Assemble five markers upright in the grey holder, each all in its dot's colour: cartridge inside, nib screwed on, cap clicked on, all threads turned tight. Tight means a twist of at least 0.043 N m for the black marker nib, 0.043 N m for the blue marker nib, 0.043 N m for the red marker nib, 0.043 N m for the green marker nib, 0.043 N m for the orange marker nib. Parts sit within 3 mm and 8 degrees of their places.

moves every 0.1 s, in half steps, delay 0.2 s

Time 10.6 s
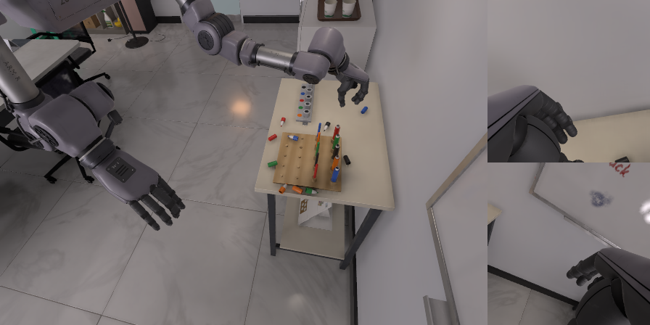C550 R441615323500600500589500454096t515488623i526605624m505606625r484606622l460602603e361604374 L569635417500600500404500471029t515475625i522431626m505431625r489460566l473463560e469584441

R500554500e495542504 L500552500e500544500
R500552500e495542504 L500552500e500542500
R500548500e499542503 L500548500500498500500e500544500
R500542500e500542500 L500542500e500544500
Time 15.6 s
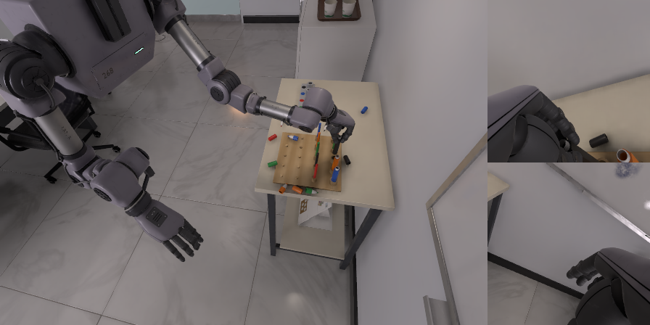C550 R440659323500600500589500454096t515488623i526605624m505606625r484606622l460602603e361649374 L568673417500600500404500470009t515465624i521443626m505439625r489460560l473463555e469629441

L500418543500490500500
L497448581500482500500
L495472609501474502500r500499499l500499498
L496496626501470502500
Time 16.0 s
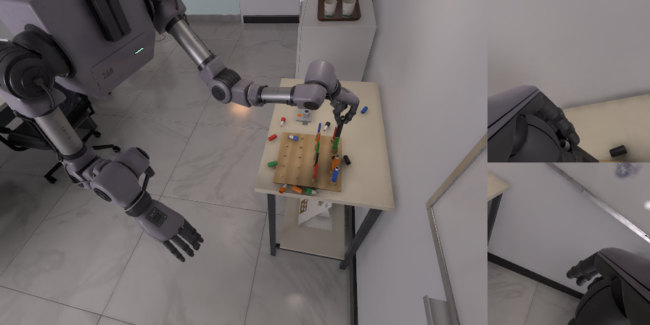C550 R440659323500600500589500454096t515488623i526605624m505606625r484606622l460602603e361649374 L568655426501600500407501464009t515465624i521443626m505439625r488459557l473462553e471629444

L496510633500468500500
L497520634500468500500r500499499l500499499
L496522633501468502500
L496522633501468502500
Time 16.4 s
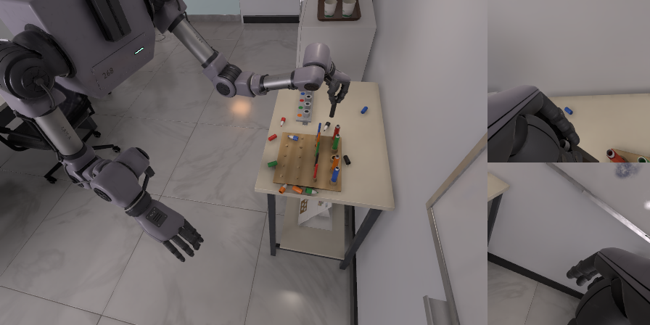C550 R440659323500600500589500454096t515488623i526605624m505606625r484606622l460602603e361649374 L567656453501600499417500444009t515465624i521443626m505439625r488458556l472461551e472634461

L495522631500468500500
L496522633502468499500
L496522633502466499500
L496520628500468500500
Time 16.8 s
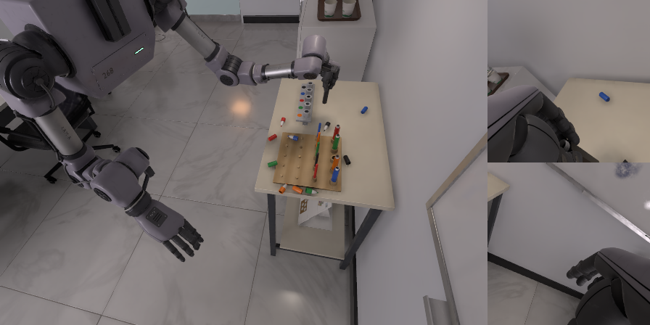C550 R440659323500600500589500454096t515488623i526605624m505606625r484606622l460602603e361649374 L567660477500600499430500429009t515465624i521443626m505439625r488457556l472460551e472634476

L495522631500468500500
L495522631501470502500
L496520628501470502500
L496520633502468499500
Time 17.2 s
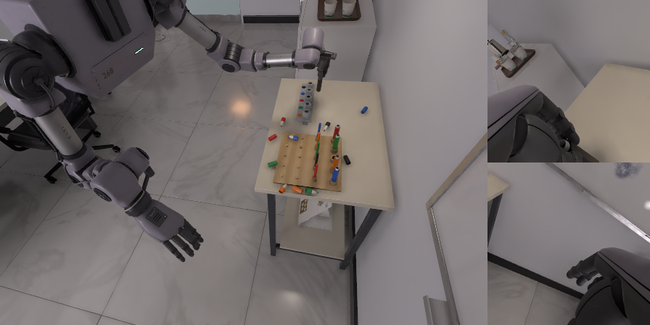C550 R440659323500600500589500454096t515488623i526605624m505606625r484606622l460602603e361649374 L566666508500600499451499413009t515465624i521443626m505439625r488457556l472460551e473630498

L496522626502468499500
L495524614500472500500
L499524591500478500500
L500528554502488499500
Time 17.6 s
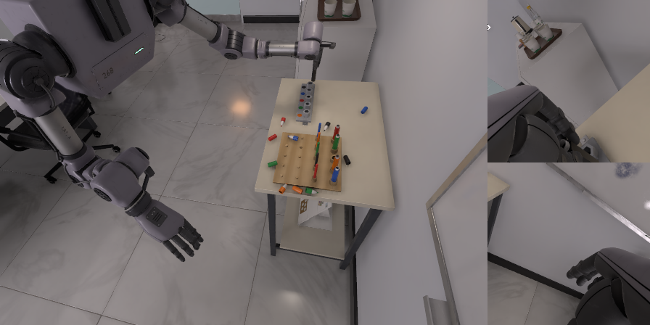C550 R440659323500600500589500454096t515488623i526605624m505606625r484606622l460602603e361649374 L565671535500600499471499404009t515465624i521443626m505439625r488457556l472460551e475623508

L499532520502496499500
L498524501
L499510498
hold
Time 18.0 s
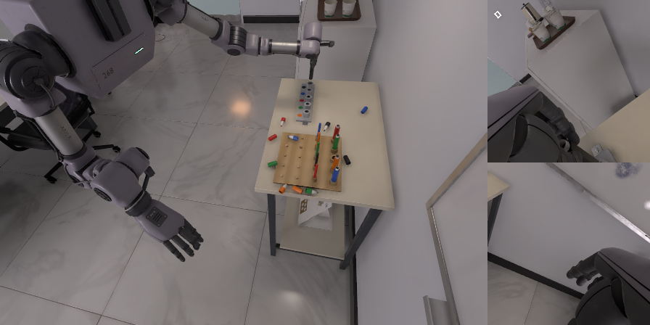C550 R440659323500600500589500454096t515488623i526605624m505606625r484606622l460602603e361649374 L565676542500600500477500403009t515465624i521443626m505439625r488457556l472460551e477622508

hold
L499504498500508500500
L499510498502516499500
L500512500501518497500
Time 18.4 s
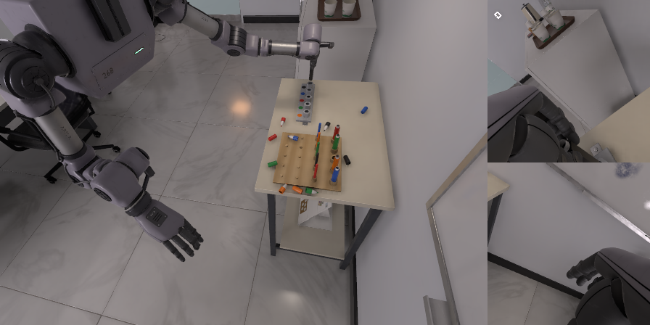C550 R441659323500600500589500454096t515488623i526605624m505606625r484606622l460602603e361649374 L565677542500600500475500403009t515465624i521443626m505439625r488457556l472460551e476622508

L500512500501520497500
L500512500502520499500
L500512500502518499500
L500512500499512498500
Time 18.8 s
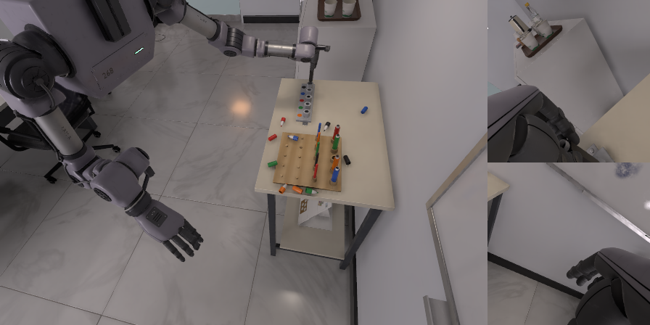C550 R440659323500600500589500454096t515488623i526605624m505606625r484606622l460602603e361649374 L565679542501600501461502408009t515465624i521443626m505439625r488457556l472460551e472624511

L500512500
L500512500
L500516500
L500528500
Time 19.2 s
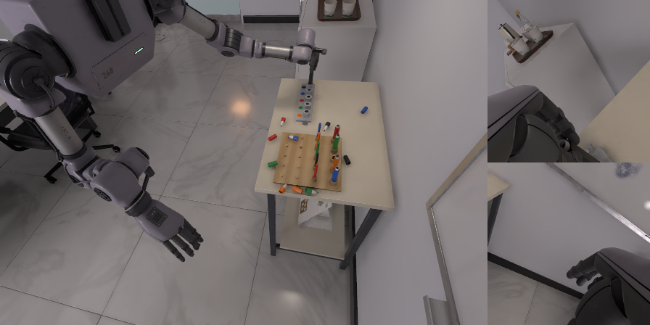C550 R440659323500600500589500454096t515488623i526605624m505606625r484606622l460602603e361649374 L565682542502600501457502410009t515465624i521443626m505439625r488457556l472460551e471625512

L500538500
L499532498
L500516500
L500506500
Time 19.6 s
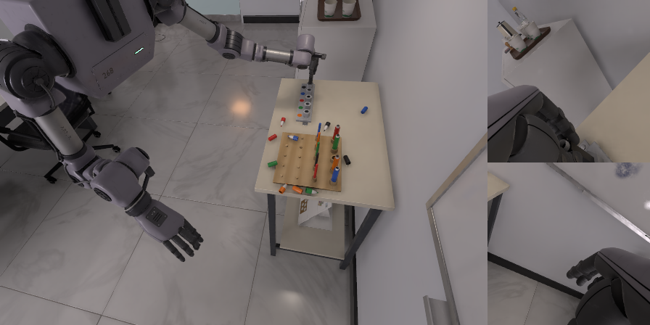C550 R440659323500600500589500454096t515488623i526605624m505606625r484606622l460602603e361649374 L565688542502600501457501410009t515465624i521443626m505439625r488457556l472460551e472625509

R500500500
hold
hold
L497504499t501491497i500505498m500506498
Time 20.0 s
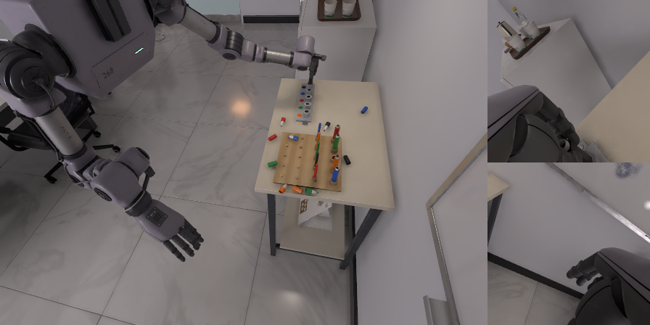C550 R441659323500600500589500454096t515488623i526605624m505606625r484606622l460602603e361649374 L565688542502600501457502410009t515465624i521443625m505439625r488457556l472460551e472626508

L497504499501498502500t500497499i500502499m500502499
L497504499501496502500t500501500i500499500m500499500
L497502499500496500500
L498502501500496500500i500499500m500499500
L498498501500496500500t500501500i500498500m500499500
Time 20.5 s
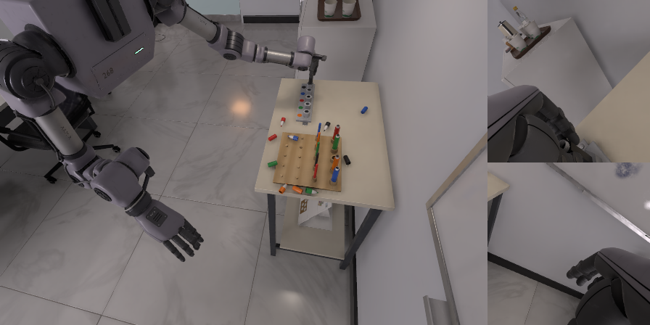C550 R441659323500600500589500454096t515488623i526605624m505606625r484606622l460602603e361649374 L565688542501600501458502409011t515467624i521443625m505438625r488457556l472460551e473626507

L500480500t500503500i500496500m500497500
L499460498t500507500i501492500m500493500r500501503l500501502
L500450494500504500500t500508500i501490500m500492500r500502506l501502505
L497454482500508500500t500506500m500495500r500502508l501502506
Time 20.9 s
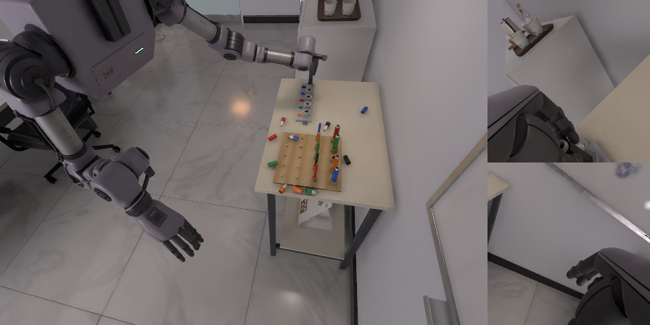C550 R440659323500600500589500454096t515488623i526605624m505606625r484606622l460602603e361649374 L565686542502600501460502408016t515468624i522440625m505436625r488457556l472460551e472625509

L494468451500520500500m500499500l500501505
L489484416499534503500i500499500m500501500r500501505l500500504
L486494387499546503500
L485498375498552501500r500500502
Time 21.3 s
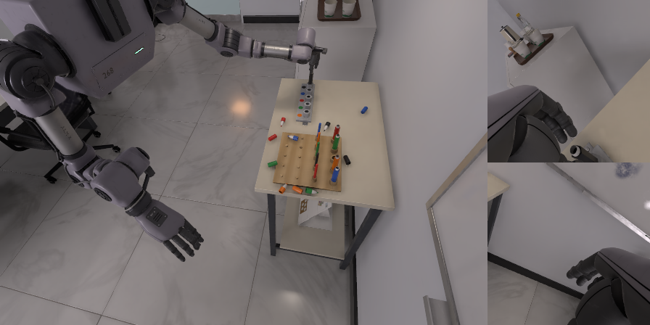C550 R441659323500600500589500454096t515488623i526605624m505606625r484606622l460602603e361649374 L564678535502600502451502413030t515475624i522431625m505430625r489460564l473462557e467627513

L484498367500554500500
L484496367500554500500
L485496368498554501500
L485496368498556501500
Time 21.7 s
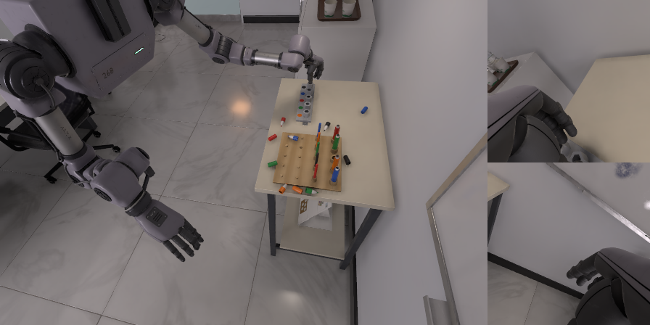C550 R440659323500600500589500454096t515488623i526605624m505606625r484606622l460602603e361649374 L560677508502600501423502437030t515475624i522431625m505431625r489460566l473462559e459634508

L486496370499554503500
L485496368499554503500
L485496368498554501500
L483496369498554501500
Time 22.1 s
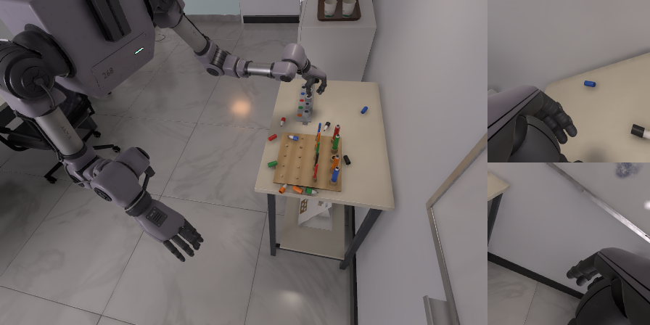C550 R440659323500600500589500454096t515488623i526605624m505606625r484606622l460602603e361649374 L557676484501600501406501467030t515475624i522431625m505431625r489460566l473462559e456639499

L485496368498554501500
L485496368500554500500
L486496370500554500500
L484496371498554501500
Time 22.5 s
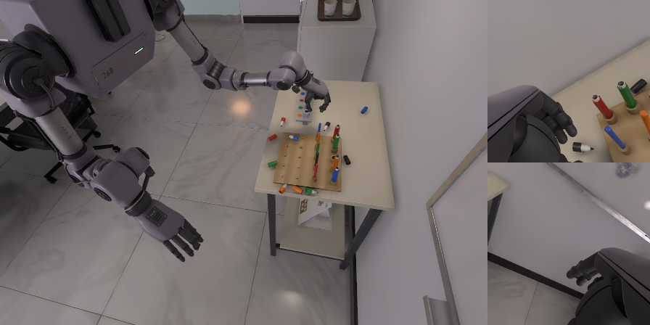C550 R440659323500600500589500454096t515488623i526605624m505606625r484606622l460602603e361649374 L554675453501600500401501511030t515475624i522431625m505431625r489460566l473462559e453644478

L485496368499554503500
L484496371501554502500
L487498389500546500500
L489504412498538501500
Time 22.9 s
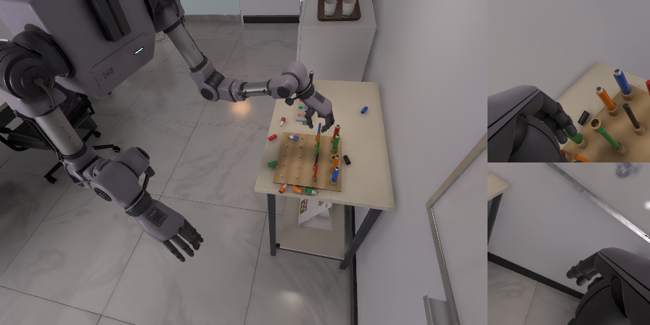C550 R440659323500600500589500454096t515488623i526605624m505606625r484606622l460602603e361649374 L550674425500600500412500548030t515475624i522431625m505431625r489460566l473462559e455642459

L494518446498524501500
L498526477500510500500
L498520494
hold
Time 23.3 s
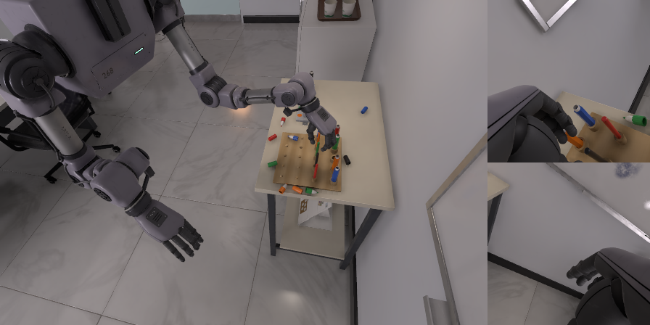C550 R441659323500600500589500454096t515488623i526605624m505606625r484606622l460602603e361649374 L549676409500600500426500567030t515475624i522431625m505431625r489460566l473462559e457640452

hold
L501500502
hold
hold
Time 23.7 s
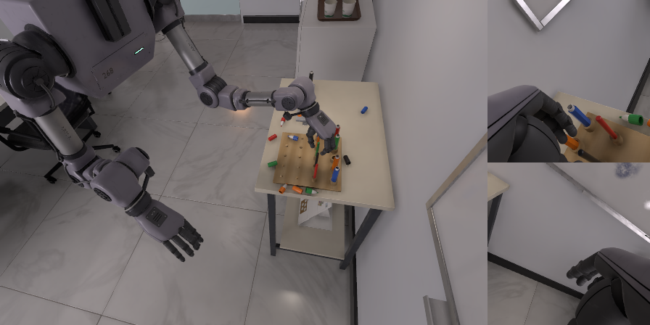C550 R441659323500600500589500454096t515488623i526605624m505606625r484606622l460602603e361649374 L548678409500600501426500568030t515475624i522431625m505431625r489460566l473462559e456640452

L499516498t500497500i500504500m500503500
L499532498498502501500t500499500i500501500m500501500
L499538498t501494499i500503499m500503499r500500499
L500532500t500498500i500502500m500502500r500501500
L500522500i500501500m500501500r500501500
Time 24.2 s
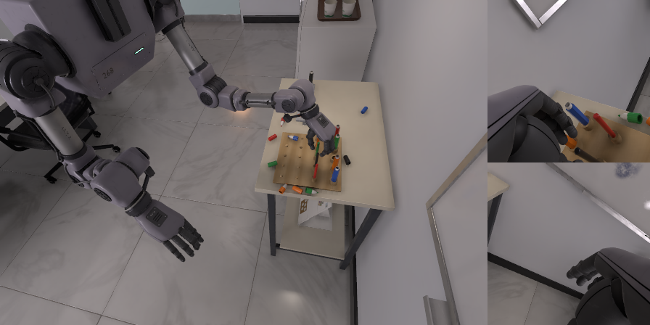C550 R441659323500600500589500454096t515488623i526605624m505606625r484606622l460602603e361649374 L548681409500600500427500568026t515474624i522433625m505433625r489460566l473462559e456640452

Lt500495499i500503500m500502500r500500499l500500499
L500500500t500499500i500501500m500502500r500499500l500500501
Lt500497500i500502500l500501500
Lt500502501i500500501m500500501r500500501l500500501
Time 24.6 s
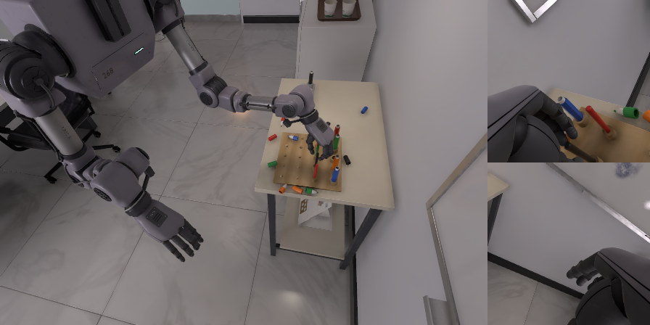C550 R440659323500600500589500454096t515488623i526605624m505606625r484606622l460602603e361649374 L548686409500600500427500568020t515470624i522435625m505435625r489460565l473462559e456640452

Lt500498500i500502500m500501500
Lt500499500i500503500m500503500
Lt500496500i499506500m500505500
Lm500505500
Lt500497500i499506500m500505500
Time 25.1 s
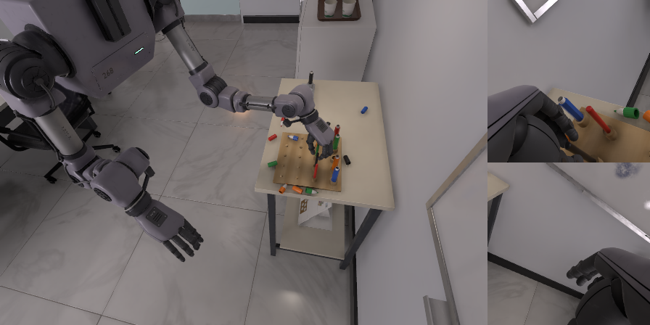C550 R441659323500600500589500454096t515488623i526605624m505606625r484606622l460602603e361649374 L548686409500600500427500568015t515468624i522439626m505438625r489460566l473462560e456640452

Lt500496500i499506499m500505500
Li499506499m500505500
Lt500496500i499505500m500505500
Lt500501500m500505500
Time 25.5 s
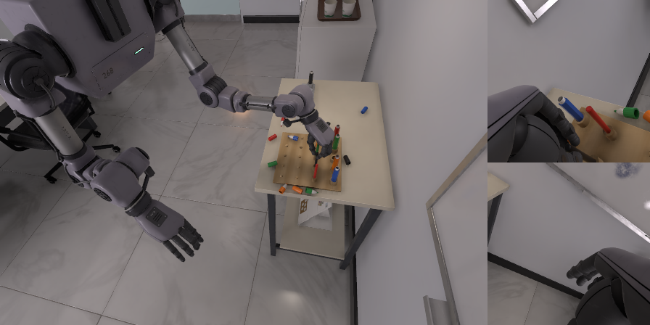C550 R440659323500600500589500454096t515488623i526605624m505606625r484606622l460602603e361649374 L548686409500600500427500568005t515464624i521445625m505443625r489460566l473462560e456640452

Lt501495498i500501499m500502498r500500499l500500499
Lt501488496i500504497m500504497r500500497l500500497
Lt502482494i500505497m500505496
Lt501485495r500500497
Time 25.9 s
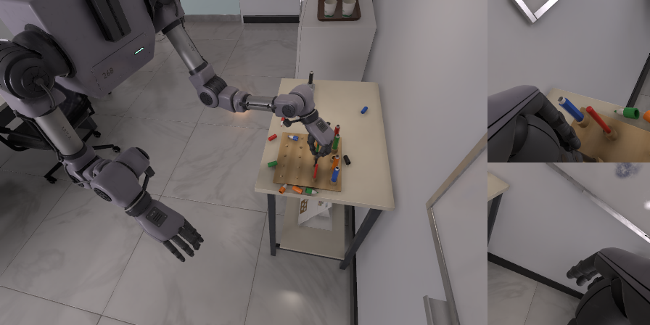C550 R440659323500600500589500454096t515488623i526605624m505606625r484606622l460602603e361649374 L548686409500600500427500568002t515463624i521448625m505446625r489460565l473462559e456640452

L500488500i500506498m500508496r500500497l500500498
L500468500l500500498
L500452504500498500500r500500497l500500498
L499446509501496502500r500500497l500500498
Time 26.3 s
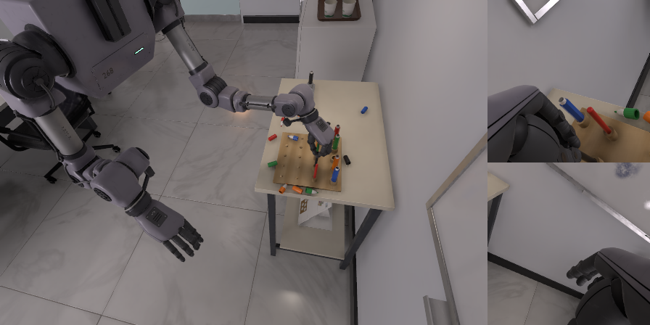C550 R440659323500600500589500454096t515488623i526605624m505606625r484606622l460602603e361649374 L548684409500600500427500568000t515461624i521448625m505445625r489460562l473462556e456640452

L494454534502490506500
L488466569504478511500r500499497l500499498
L484478603504464516500
L486480624505456517500
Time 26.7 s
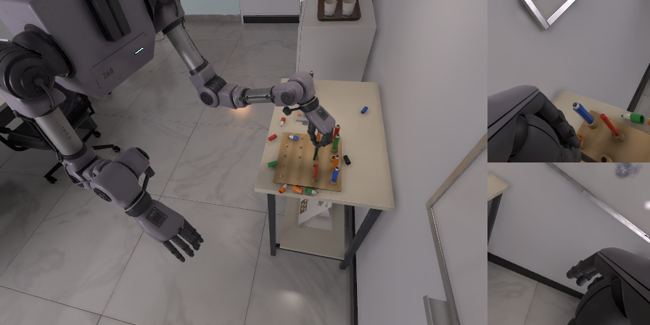C550 R441659323500600500589500454096t515488623i526605624m505606625r484606622l460602603e361649374 L547674413497600500423498564000t515461624i521449625m505445625r489460559l473462554e456640453

L495480631507452517500r500499499l500499498
L506480635507450517500
L514480636508448514500
L519480636507446512500r500499499l500499499
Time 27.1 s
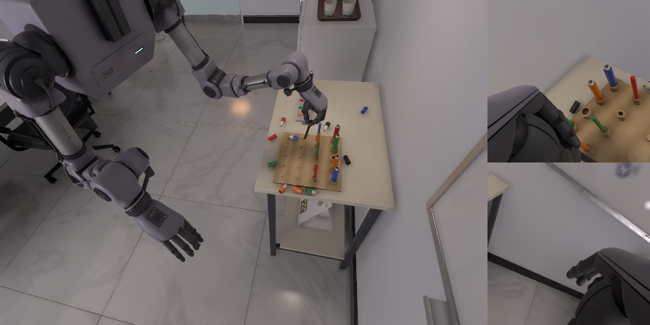C550 R440659323500600500589500454096t515488623i526605624m505606625r484606622l460602603e361649374 L545669442484599501407485532000t515461624i521449625m505445625r488458556l472461551e457643475

L521480636508446510500
L523480635508446505500
L524478632508446503500
L525480634509444501500
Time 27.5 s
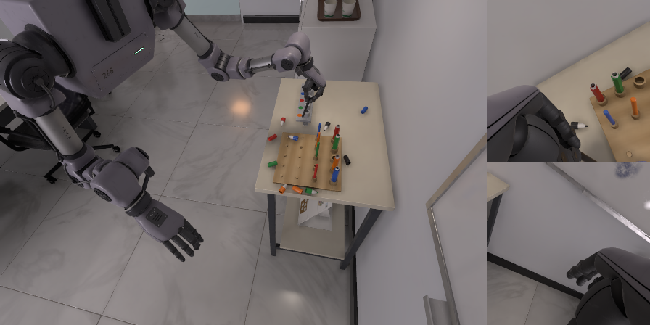C550 R441659323500600500589500454096t515488623i526605624m505606625r484606622l460602603e361649374 L548666467477597498403477498000t515461624i521449625m505445625r488457555l472460551e461639491

L525480634509446496500
L526480634509446494500
L526480632510446492500
L528478633511444489500
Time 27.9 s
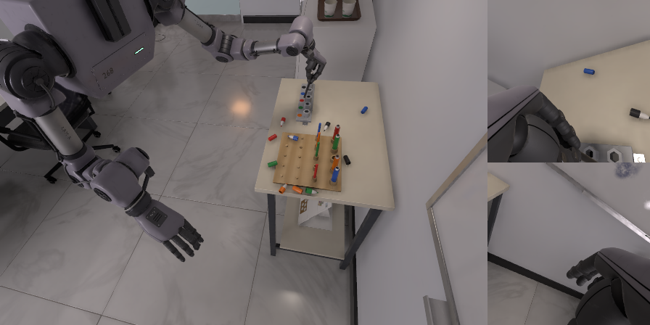C550 R440659323500600500589500454096t515488623i526605624m505606625r484606622l460602603e361649374 L554661499480598495413480455000t515461624i521449625m505445625r488457555l472460551e466627514

L526478634511446485500
L528480631511448483500
L524484617511454483500
L521490597509460486500t500488496
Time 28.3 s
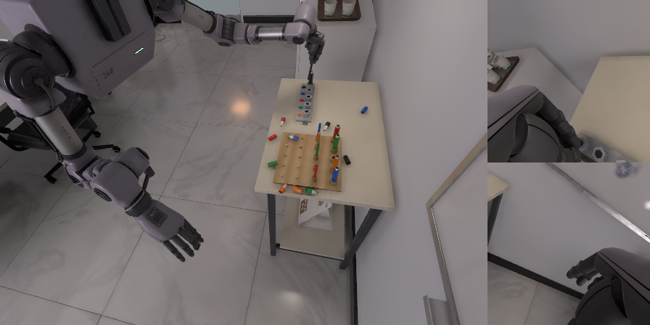C550 R440659323500600500589500454096t515488623i526605624m505606625r484606622l460602603e361649374 L561656527491600496436491424000t515461624i521449625m505445625r488457555l472460551e468617525

L514506563506474489500
L506524532504486494500
L501526508
L500516500
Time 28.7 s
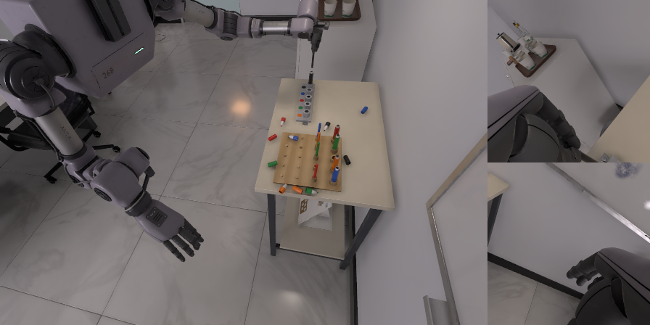C550 R441659323500600500589500454096t515488623i526605624m505606625r484606622l460602603e361649374 L564656542500600499452499412000t515461624i521449624m505445625r488457555l472460550e470614526

hold
hold
L499500498
hold
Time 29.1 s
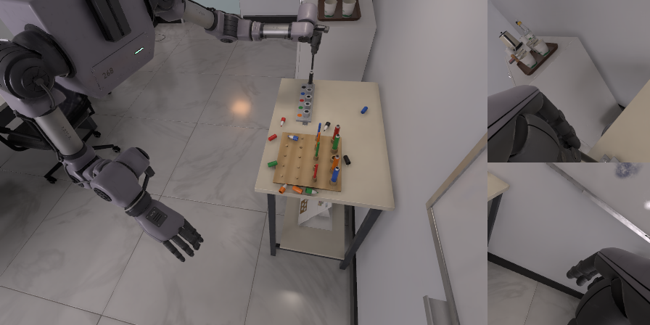C550 R441659323500600500589500454096t515488623i526605624m505606625r484606622l460602603e361649374 L564659542500600500453500412000t515461624i521449624m505445625r488457555l472460551e470616524

hold
hold
L501500497
hold
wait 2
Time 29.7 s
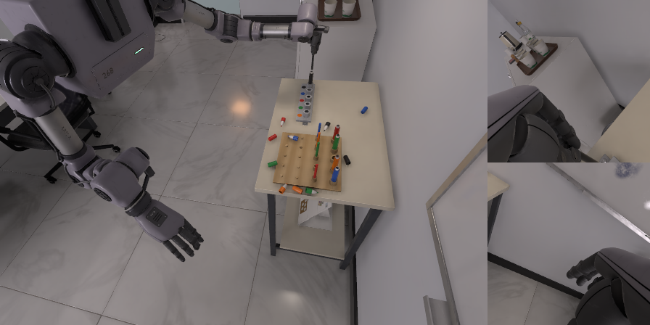C550 R440659323500600500589500454096t515488623i526605624m505606625r484606622l460602603e361649374 L564659542500600500453499412000t515461624i521449624m505445625r488457555l472460550e470616524

L501508502504500500500
L503514501507500502500
L502512499505500502500
hold
